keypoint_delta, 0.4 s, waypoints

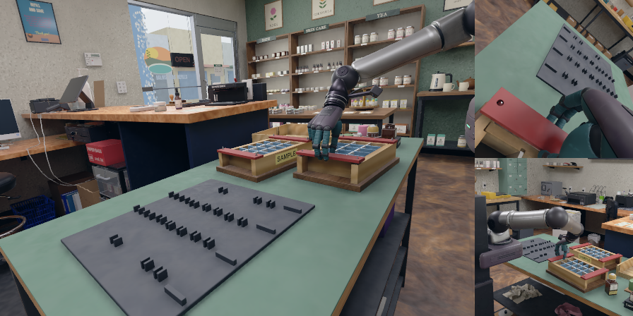R 245 202 729, -3 100 1, -72 -2 -69, 35, tips 15 22 124, 24 71 125, 6 71 125, -9 41 58, -20 38 56. Base. Camera 291, -2 26 97, 100 8 0

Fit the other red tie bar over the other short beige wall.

R500501500490499491509500509t500499500i500501500m500501500r500500500l500501500 B500500500
